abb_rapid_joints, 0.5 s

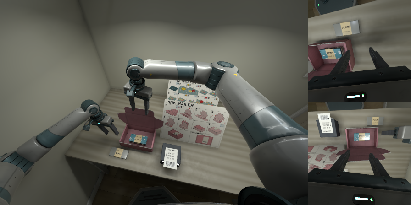R joints 83 13 -85 101 -95 93 -66, 539 38 309, -2 3 -100, 45 89 1, 70. L joints 35 42 -49 105 62 -92 30, 527 248 103, -5 -17 -98, 28 95 -17, 70. Torso joints 881. Base. Camera 136 -5 806, 68 -6 -73, -9 -100 0
T_ROB_R: MoveAbsJ [82.8,13.0,-84.9,101.0,-95.3,93.2,-65.7], vmax, fine, tool0;
T_ROB_R: g_MoveTo 70.3;
T_ROB_L: MoveAbsJ [35.5,42.5,-48.7,104.7,62.1,-92.1,29.8], vmax, fine, tool0;
T_ROB_L: g_MoveTo 70.0;
Set_torso [881.2];
Set_base [0.0,0.0,0.0];

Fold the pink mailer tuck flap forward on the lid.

T_ROB_R: MoveAbsJ [82.6,12.6,-87.0,95.9,-97.4,92.3,-80.5], vmax, fine, tool0;
T_ROB_L: MoveAbsJ [32.6,40.3,-48.3,100.0,63.5,-86.8,26.0], vmax, fine, tool0;
Set_base [-0.1,0.0,0.0];
